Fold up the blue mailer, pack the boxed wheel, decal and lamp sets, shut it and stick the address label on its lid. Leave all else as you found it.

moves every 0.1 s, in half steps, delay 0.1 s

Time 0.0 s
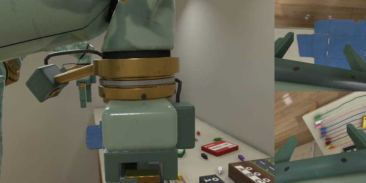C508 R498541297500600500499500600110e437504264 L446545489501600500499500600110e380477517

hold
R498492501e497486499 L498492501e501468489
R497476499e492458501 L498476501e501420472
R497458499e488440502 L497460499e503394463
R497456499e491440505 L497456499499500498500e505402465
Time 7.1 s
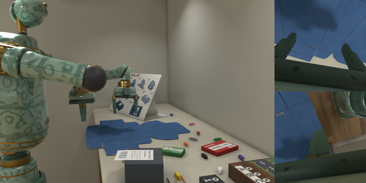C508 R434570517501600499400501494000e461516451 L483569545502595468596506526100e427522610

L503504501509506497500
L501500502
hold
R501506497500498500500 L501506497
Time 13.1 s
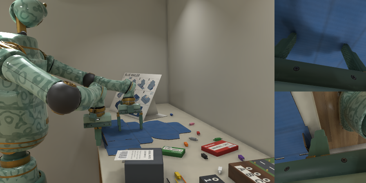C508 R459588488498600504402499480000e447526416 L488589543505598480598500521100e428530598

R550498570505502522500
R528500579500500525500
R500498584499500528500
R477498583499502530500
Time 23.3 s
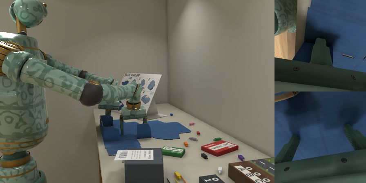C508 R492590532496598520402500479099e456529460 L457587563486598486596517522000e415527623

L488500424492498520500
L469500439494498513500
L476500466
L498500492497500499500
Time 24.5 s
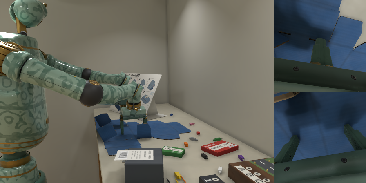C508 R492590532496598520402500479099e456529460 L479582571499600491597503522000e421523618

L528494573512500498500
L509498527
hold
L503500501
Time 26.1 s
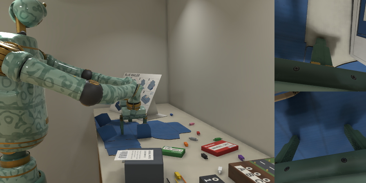C508 R492590532496598520402500479099e456529461 L487591588501600500598499521000e421525616

hold
L503508491
L505504484
L505502482
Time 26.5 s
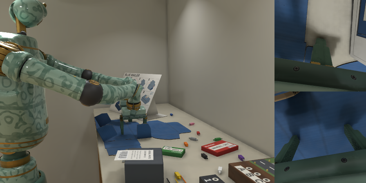C508 R492590532496598520402500479099e456529461 L487591588500600500598500521000e421525616

L504502488
hold
L504500488
L504494488
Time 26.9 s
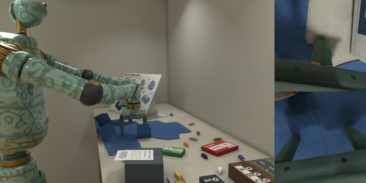C508 R492590532496598520402500479099e456529461 L487591587500600501598500522000e422525615

L504486486
L504478486
L503474482
L504470480
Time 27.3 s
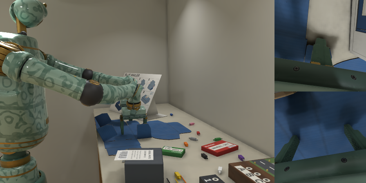C508 R492590532496598520402500479099e456529461 L487588586500600502598500521000e422524615

L505468475
L506468473
L506470468496500499500
L508474466489500497500
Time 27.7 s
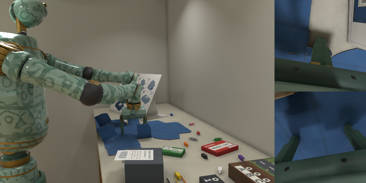C508 R492590532496598520402500479099e456529461 L488581583500600501598500521000e424521615

L511480463480500496500
L512492452475500495500
L513504443475500494500
L515514443
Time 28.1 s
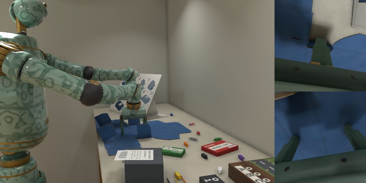C508 R492590532496598520402500479099e456529461 L490577574502599488598500521000e424521614

L515518449
L512526452
L510534459
L508538468509500501500
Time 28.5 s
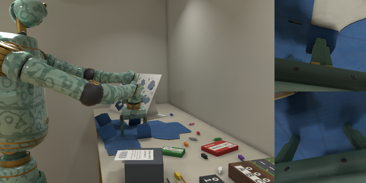C508 R492590532496598520402500479099e456529461 L492581562504598482598500521000e427524607

R494510500499500498480 L506538479516500503500
R472492499497500499500 L503526489511500503500
R441472500493500498500 L501510497
R412472502
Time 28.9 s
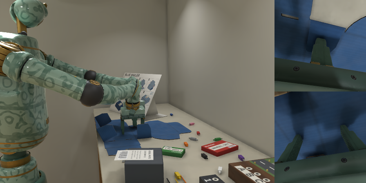C508 R490590532496598519402500479079e456529459 L494589557502599489598501521000e430526599

R396494503
R424522500
R466538500
R487530500 L497492505504500505500
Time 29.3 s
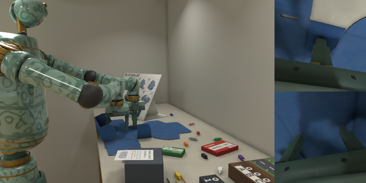C508 R472588533498599517402501480079e456531454 L494589557502599490598500521000e430526599

L497482509506500513539
R496514499 L497478511507500515500
L497478511507500515540
L496478514506502513540
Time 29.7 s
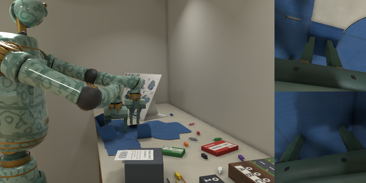C508 R471590533497599516402500479079e455532454 L493586559495600493597506521039e432523596

L494482519505502509540
L489492531504500501532
L483502539503500495500
L486504528501500496500
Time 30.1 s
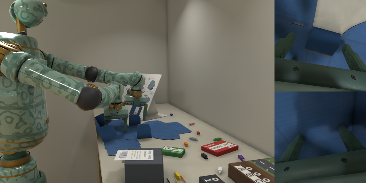C508 R471590533497599516402500479079e455532454 L492582563489599498597511521110e433521597

hold
hold
hold
hold
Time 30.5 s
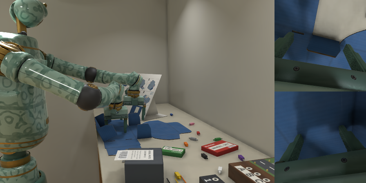C508 R471590533497599516402500479079e455532454 L490583567491600498597509521110e431521602

hold
L486494496501500502500
L475486494499500504500
L473474494497500509500
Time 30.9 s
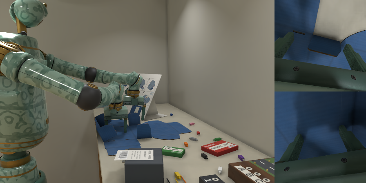C508 R471590533497599516402500479079e455532454 L489582566491600498597509521110e430521602

L477464495496500514500
L477462493497502516500
L472466492497500516500
L463472491
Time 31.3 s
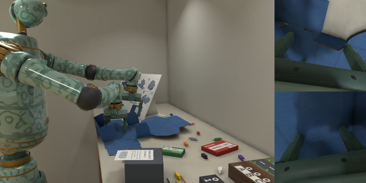C508 R470590533496599516402500479079e455532454 L484575565484599497596517520110e431518604

L460482492
L457492491499500503500
L455498490
L452504488499502503500
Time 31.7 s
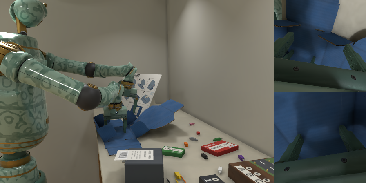C508 R470590533496599516402500479079e455532454 L477569564482598496596518521110e429515610

L452510488
L456516489499502504500
L460520492499502503500
L465524495499504503500
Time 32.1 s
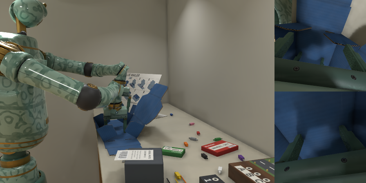C508 R470590533496599516402500479079e455532454 L468568562486599497597515520110e426514615

L469528495500504500497
L480530498501504497500
L494528500501502496480
L507526502
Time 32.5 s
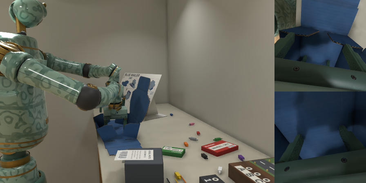C508 R470590533497599516402500479079e455532454 L463570561492600499598508518106e422516619

L514520504498502501477
L516524503501506496500
R500506500 L511518503501508491500
R500464500 L507522502501506496500
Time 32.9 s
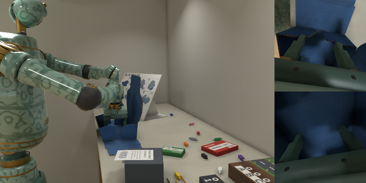C508 R470590533497599516402500479079e455532454 L465572561498600500599502516064e422518619

R501414497 L503524501500502500500
R504386492
R506392479498506501469 L499524503
R515426436492538502500
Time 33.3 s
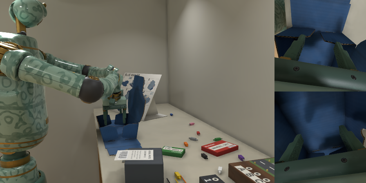C508 R470575532497599517402501479079e459523452 L466572561502600501599498514064e421519619

R521464392485570505460
R523486366481584506470
R524496362483586506462
R527506365485588505500
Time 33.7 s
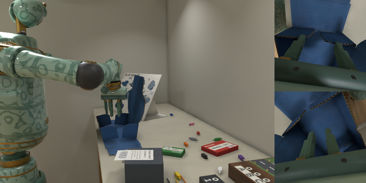C508 R473564511501600509403499523019e460511436 L466572561502600500599498514064e421519619

R530518372487586506500
R533534384491580505500
R538544393496578501500
R538550399498576501500
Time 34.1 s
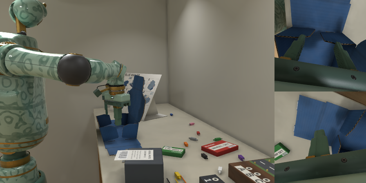C508 R479568484500600500436500577000e453506417 L466572561502600500599498514064e421519619

R535548408498570501500
R524530444500542500500
R509510482500514500500
hold
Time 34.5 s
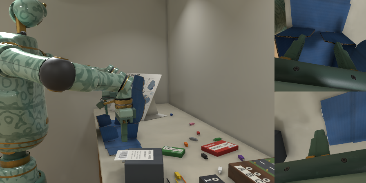C508 R485578465499600500478500598000e446509406 L466572561502600501599498514064e421519619

hold
hold
hold
R503502503
hold
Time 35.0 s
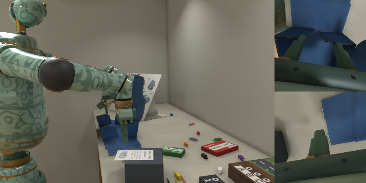C508 R485578465500600500480500598000e446509406 L466572561502600500599498514064e421519619

hold
hold
R503524503500498500500
R506548504
R508556504500496500500
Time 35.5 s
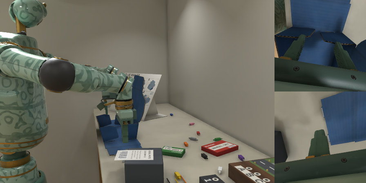C508 R485580465500600500479500598000e446510407 L466572561502600500599498514064e421519619

R508552504
R505542503
R503530503
R501516502
